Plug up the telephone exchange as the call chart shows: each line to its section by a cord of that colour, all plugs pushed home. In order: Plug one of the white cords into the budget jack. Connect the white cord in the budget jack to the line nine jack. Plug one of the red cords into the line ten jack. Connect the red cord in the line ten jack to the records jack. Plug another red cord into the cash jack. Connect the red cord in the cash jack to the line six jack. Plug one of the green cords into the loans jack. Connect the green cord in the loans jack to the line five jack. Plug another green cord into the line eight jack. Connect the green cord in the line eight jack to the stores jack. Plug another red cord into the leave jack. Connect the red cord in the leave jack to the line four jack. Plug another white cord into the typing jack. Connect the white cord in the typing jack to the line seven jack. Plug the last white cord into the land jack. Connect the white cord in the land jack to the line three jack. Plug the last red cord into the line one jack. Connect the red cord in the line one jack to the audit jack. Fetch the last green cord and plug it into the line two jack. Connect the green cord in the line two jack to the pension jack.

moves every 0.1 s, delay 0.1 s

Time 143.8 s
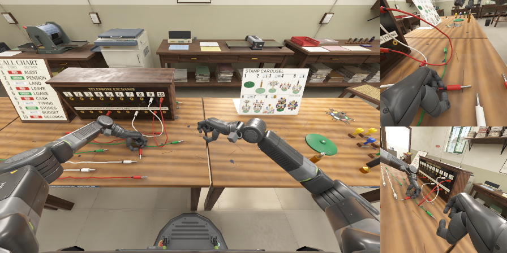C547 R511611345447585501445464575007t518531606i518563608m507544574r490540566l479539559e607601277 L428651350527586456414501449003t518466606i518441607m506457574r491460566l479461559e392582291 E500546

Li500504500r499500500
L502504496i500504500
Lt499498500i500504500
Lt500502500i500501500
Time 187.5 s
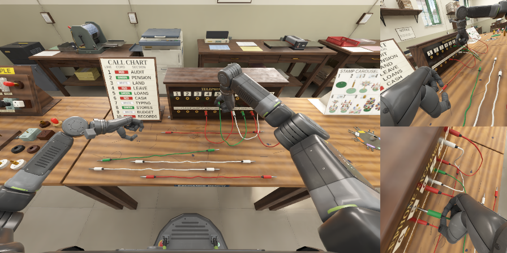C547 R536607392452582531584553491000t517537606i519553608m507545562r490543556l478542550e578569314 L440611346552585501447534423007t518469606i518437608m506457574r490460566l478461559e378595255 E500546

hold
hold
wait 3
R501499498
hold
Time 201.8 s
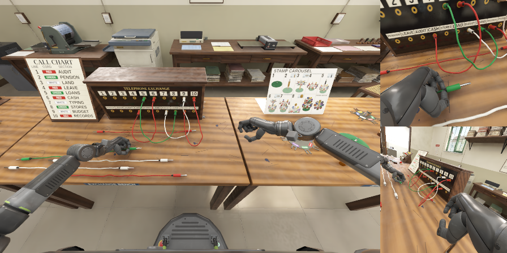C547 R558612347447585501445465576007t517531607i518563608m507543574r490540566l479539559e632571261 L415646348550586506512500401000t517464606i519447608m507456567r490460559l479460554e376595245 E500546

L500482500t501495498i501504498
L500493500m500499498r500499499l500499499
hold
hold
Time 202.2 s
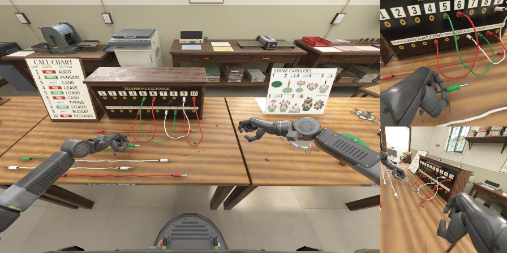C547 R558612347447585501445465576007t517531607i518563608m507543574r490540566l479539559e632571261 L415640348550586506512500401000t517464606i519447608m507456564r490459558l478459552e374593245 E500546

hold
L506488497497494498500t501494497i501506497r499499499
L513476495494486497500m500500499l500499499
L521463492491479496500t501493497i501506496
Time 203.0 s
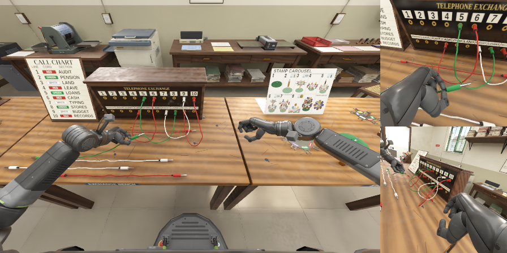C547 R558612347447585501445465576007t517531607i518563608m507543574r490540566l479539559e632571261 L430619346554583515558476422000t517463606i521448608m507455563r490457556l478458551e379597255 E500546

L551475509484465493500t502487492i501512492
L555479511484465493500t502486492e560511575
L556480512484466494500e550486573
L555480513485468494500e531456570
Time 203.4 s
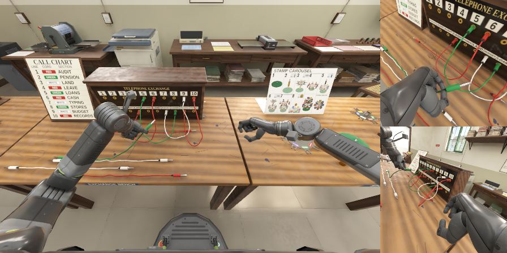C547 R558612347447585501445465576007t517531607i518563608m507543574r490540566l479539559e631571260 L452610350553582523583456466000t517463606i519448608m507456563r490457556l478458551e400601284 E500546

L548482513486470495500e521440560
L540486519488473495500e527449548
L533491529490478495500e537467536
L525497538493487496500e533474527
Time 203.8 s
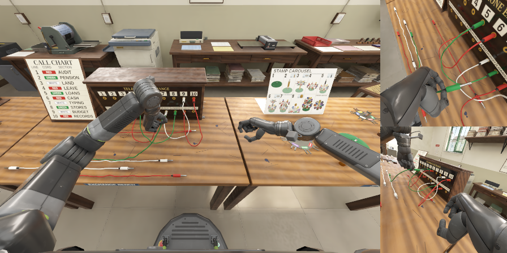C547 R558612347447585501445465576007t517531607i518563608m507543574r490540566l479539559e631571260 L469605360548583529585448507000t517463606i519448608m507456563r490457556l478458551e411582305 E500546

L515501543497494498500e526476520
L507504545e524480516
L505505545e526485513
L503505539e525488510
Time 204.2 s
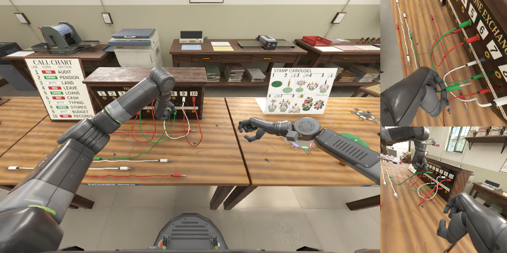C547 R558612347447585501445465576007t517531607i518563608m507543574r490540566l479539559e631571260 L474606378547583529584448514000t517463606i519448608m507456563r490457556l478458551e422573312 E500546

L502503529
L501502516501500500500
hold
Lt502489494i502510494m500499499
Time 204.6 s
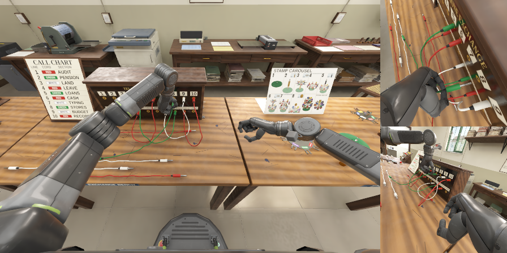C547 R558612347447585501445465576007t517531607i518563608m507543574r490540566l479539559e631571260 L475607386547583529584448514000t517463606i519448608m507456563r490457556l478458551e428570314 E500546

Lt501493497i501507497
L499499499t501494497i501506497
hold
Lt502493496
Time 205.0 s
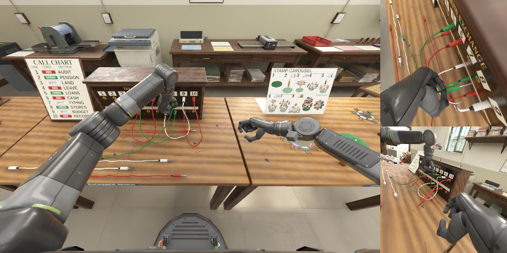C547 R558612347447585501445465576007t517531607i518563608m507543574r490540566l479539559e631571260 L475607386547583529584448514000t517464607i519448608m507455562r490457556l478458551e428570314 E500546

hold
hold
L498499504499497499500
L497499508498495499500
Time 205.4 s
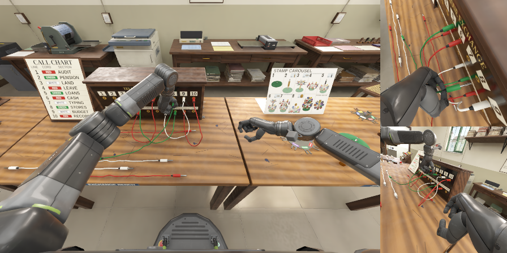C547 R558612347447585501445465576007t517531607i518563608m507543574r490540566l479539559e631571260 L475607387547583530584447515000t517464607i519448608m507455562r490457556l478458551e429570314 E500546

L498499506499496500500
hold
L499499499
hold
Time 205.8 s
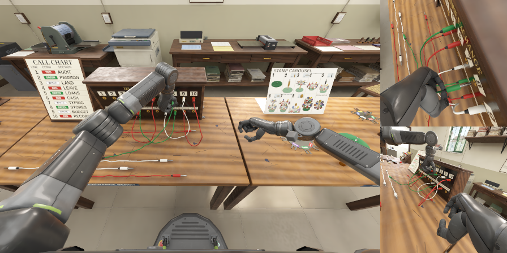C547 R558612347447585501445465576007t517531607i518563608m507543574r490540566l479539559e631571260 L474607389546583530583447519000t517464607i519448608m507455562r490457556l478458551e431569315 E500546

hold
hold
hold
L499499503
L499499506499500500500
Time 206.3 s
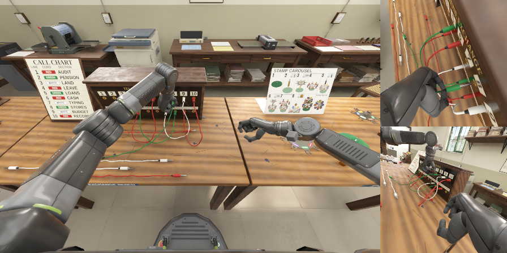C547 R558612347447585501445465576007t517531607i518563608m507543574r490540566l479539559e631571260 L474608389546583530583447518000t517464607i519448608m507455562r490457556l478458551e431569315 E500546

L499498508
L499498507
L499499504
hold
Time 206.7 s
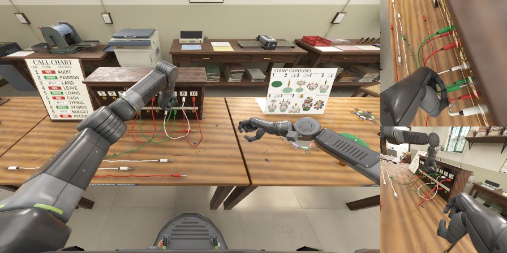C547 R558612347447585501445465576007t517531607i518563608m507543574r490540566l479539559e631571260 L474607392546584529583448519000t517464607i519448608m507455562r490457556l478458551e435567316 E500546

hold
hold
hold
hold
L499499502501501500500
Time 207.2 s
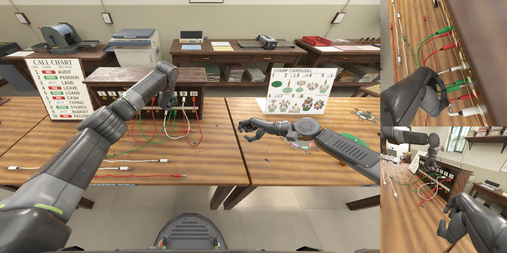C547 R558612347447585501445465576007t517531607i518563608m507543574r490540566l479539559e631571260 L474607392546584530583448519000t517464607i519448608m507455562r490457556l478458551e435567316 E500546

L499498505
L499498507
L500498508t502492496i502507496
L501498511t503491496i502508495
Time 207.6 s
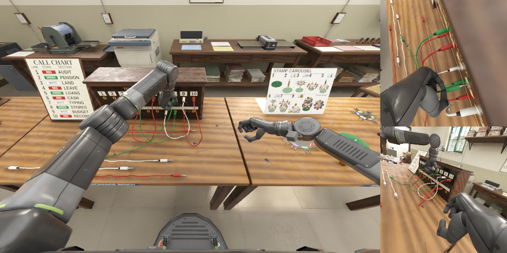C547 R558612347447585501445465576007t517531607i518563608m507543574r490540566l479539559e631571261 L474607395546584530583448518000t516463606i520448608m507455562r490457556l478458551e437565317 E500546

L501498511t502489495i501510494
L500497513t502488494i499511493
L500496516t502487493i499512492
L500498514t503486492i501514491
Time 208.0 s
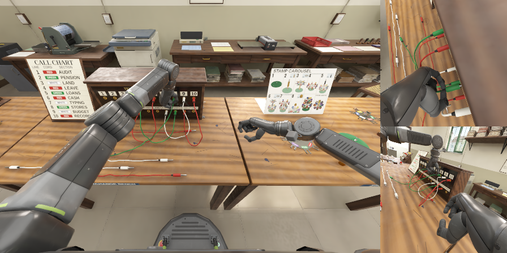C546 R558612347447585501445465576007t517531607i518563608m507543574r490540566l479539559e631571261 L475607399546584529583448518000t515462606i519447608m507455562r490457556l478458551e443562318 E500546

L500498511
hold
hold
L500498508
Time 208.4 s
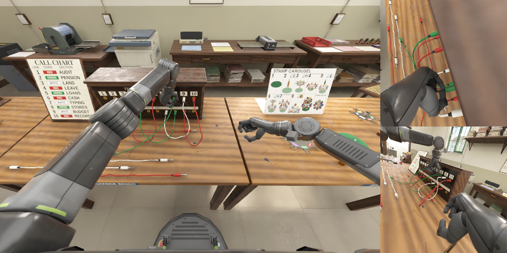C546 R558612347447585501445465576007t517531607i518563608m507543574r490540566l479539559e631571262 L475607400546584529583448519000t514462606i519447608m507455562r490457556l478458551e446561319 E500546

hold
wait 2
L499501505
L498503501t505488493i503514492
L498503500t504492495i502509494m500501503r500501502l500501501
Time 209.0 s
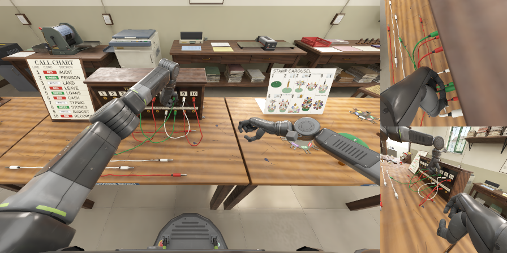C546 R558612347447585501445465576007t517531607i518563608m507543574r490540566l479539559e631572262 L475607400546584530583448518000t514462606i519447608m507455562r490457556l478458551e443562319 E500546

L498502499t503500499i500498498m500502507r500502506l501501502
Lt503506502i499491500l501502507
L498500497t503507502i499490501m499501508r500501507
R497500498499501500500 L496495491i499492501r500501505
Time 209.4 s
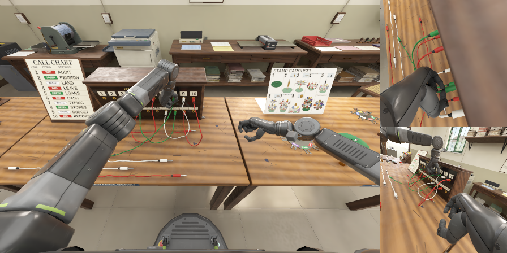C547 R558612347447585501445465576007t517531607i518563608m507543574r490540566l479539559e631571260 L474608399546584530583448518002t516466607i518442607m507457569r490459562l479460556e441563317 E500546

R496501497499502500500 L494489484500501500500t501503499i499497500m500500504r500501503l500501502
R494503496498502500500 L493486475500503500500t500500499r500500501l500500501
R494504495498503499500 L494487466500506500500i500501500l500500501e464510494
R493505495497504499500 L496486455500509500500e459511490
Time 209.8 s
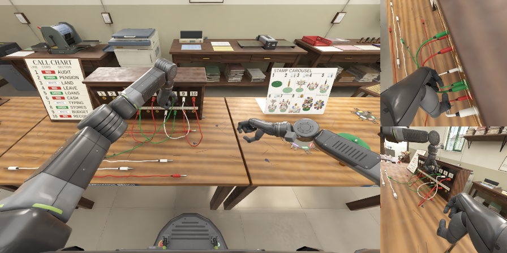C547 R556614346447585500447467578007t517531607i518563608m507543574r490540566l479539559e631571260 L473604391547584529584448515008t518469607i518436608m506457574r490460566l478461559e429567315 E500546

R493506495496504499500 L496485447500513500500e457511487
R491508495496504499500 L494487447503518501500e454504485
R490508495496505499500 L491492451506523502500e453501482
R489509494496506500500 L489496461509527502500e456502480
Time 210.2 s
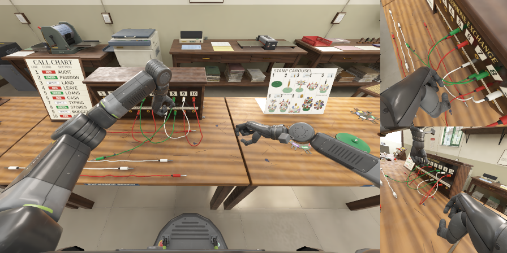C547 R553617344448586499451472583007t517531607i518563608m507543574r490540566l479539559e631570261 L471599371550583522586449496007t518469606i518437608m506457574r490460566l478461559e410570309 E500546

R488510493495506500500 L487501471512529502500e459505477
R488511493494507499500 L486505479514530503500e460506474
R487511493494507499500 L485506483516532503500e460506469
R487512492494507499500 L485507485517532503500e461509465
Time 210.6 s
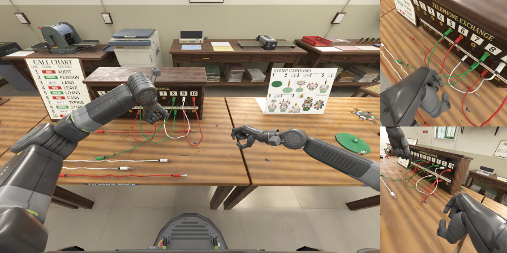C547 R549621342449586497459479589007t517531607i518563608m507543574r490540566l479539559e631571262 L467600359554583515577458452007t518469606i518437608m506457574r490460566l478461559e394572298 E500546

R487512492494507499500 L484507487518532503500
R488512493494508499500 L484508489518532503500
R488511493494507499500 L484508490519533503500
R489510494494506499500 L485509491518532503500
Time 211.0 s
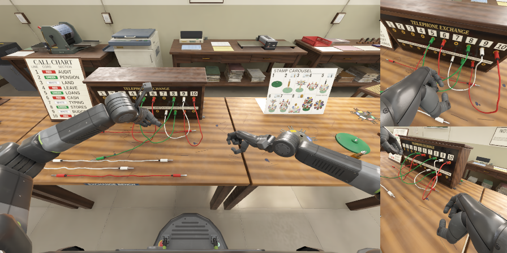C547 R544627339449586495469487594007t517531607i518563608m507543574r490540566l479539559e630574264 L461604354556582510547479414007t518469606i518437608m506457574r490460566l478461559e379574281 E500546

R491510494495506499500 L485509491518532503500
R492509495496505499500 L485509491518532503500
R493507495496505500500 L486509491518532503500
R494505497497504500500 L488507492516528502500
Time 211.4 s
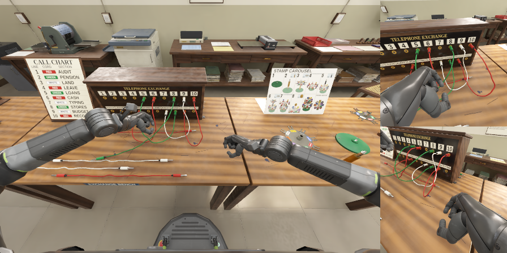C547 R541631336450586492476495597007t517531607i518563608m507543574r490540566l479539559e628578265 L455608350555583505504504400007t518469606i518437608m506457574r490460566l478461559e371570267 E500546

R496504497498503500500 L489506493514524502500
R497503498498502500500 L490505494513521502500
R497503498498502500500 L491505495512520502500
R497503498 L491505495512520502500e500508494
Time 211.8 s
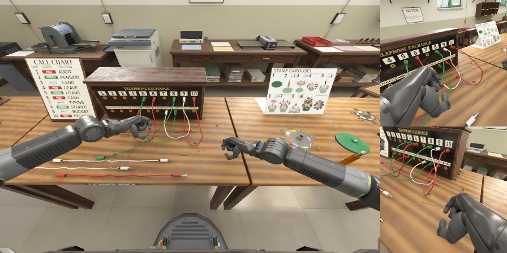C547 R539633335450586492480498598007t517531607i518563608m507543574r490540566l479539559e627580265 L450611347554584503470523407007t518469606i518437608m506457574r490460566l478461559e368568262 E500546

R497503498499501499500 L492504495511519502500e501514493
R497502498499501499500 L494503495509516501500
R498501499499501500500 L497502497506511501500
L499501498
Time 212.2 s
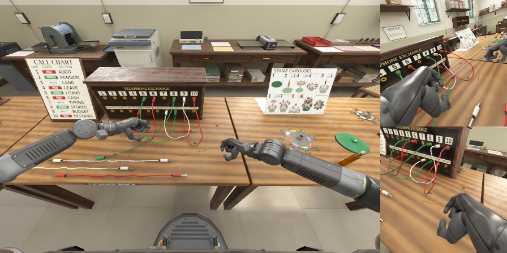C547 R538634334450586491482500598007t517531607i518563608m507543574r490540566l479539559e627581265 L447613346553585502449534421007t518469606i518437608m506457574r490460566l478461559e369572260 E500546

hold
L500499500
hold
hold
B500503500
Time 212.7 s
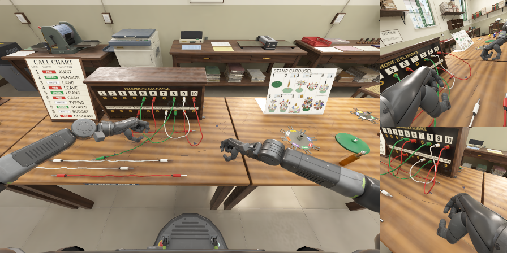C547 R538635335450586491482500598007t517531607i518563608m507543574r490540566l479539559e627581265 L447613345552585502446535423007t518469606i518437608m506457574r490460566l478461559e369573260 E500546

B500509500
B500516500
B500523500
B500530500
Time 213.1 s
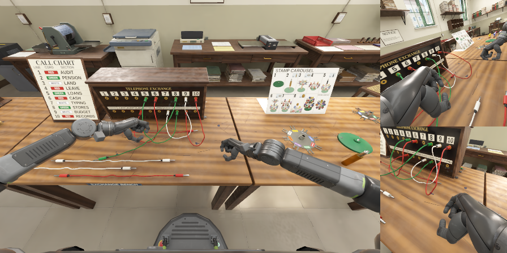C547 R537635335450586491482500598007t517531607i518563608m507543574r490540566l479539559e625581266 L446613345552585502446535423007t518469606i518437608m506457574r490460566l478461559e368573260 E500546

B501537500
B501543500
B501548499
B500551499
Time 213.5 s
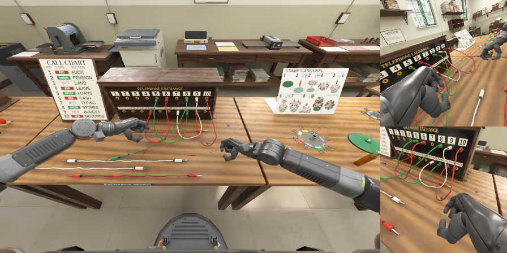C547 R537635334450586491482500598007t517531607i518563608m507543574r490540566l479539559e626581265 L446613345552585502446535423007t518469606i518437608m506457574r490460566l478461559e369573260 E500546

B500556500
B501559500
B501563500
B501565500
